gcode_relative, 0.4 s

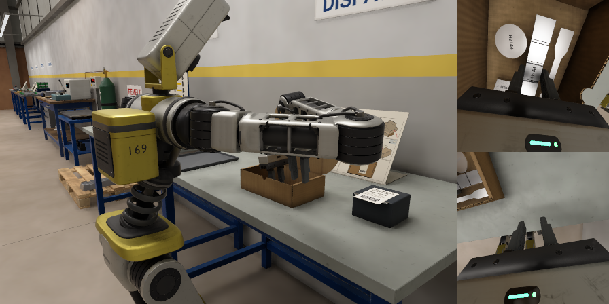R 346 -216 141, 17 0 -99, 0 -100 0, 30. L 480 3 26, 1 -21 -98, -100 -2 0, 31. Base. Camera -353 -831 431, 58 78 -23, 80 -60 -2

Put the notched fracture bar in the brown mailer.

T2 G91 G1 X-0.1 Y-0.9 Z-7.3 A0.0 B0.0 C0.0 S47.3
